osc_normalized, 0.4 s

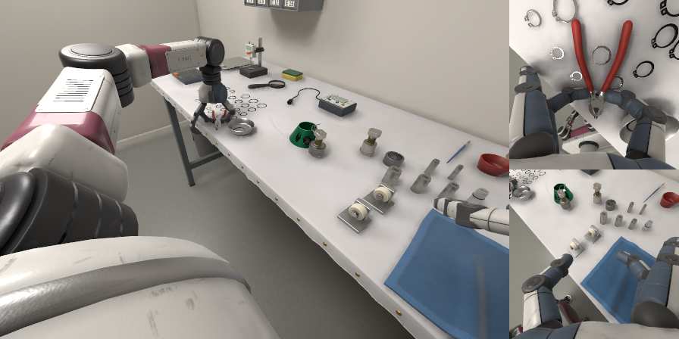R 548 27 181, 53 59 -62, 75 -67 0, 66, tips 0 -43 145, 23 100 131, 0 41 147, -23 100 131. L 529 703 0, -1 1 -100, 81 -59 -2, 19, tips 0 24 128, 23 -89 140, 0 -13 130, -23 -85 142. Camera 228 67 385, 45 60 -66, 80 -60 0

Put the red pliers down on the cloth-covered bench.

[0.000, 0.000, 0.000, 0.000, 0.000, 0.000, -0.06, 0.000, 0.000, 0.000, 0.000, 0.000, 0.000, 0.000, 0.000, 0.000, 0.000, 0.000, 0.000, -0.001, -0.002, 0.034, 0.000, 0.000, 0.000, 0.94, 0.000, 0.000, 0.000, 0.000, 0.013, 0.002, 0.000, 0.000, 0.000, 0.000, 0.030, 0.019]
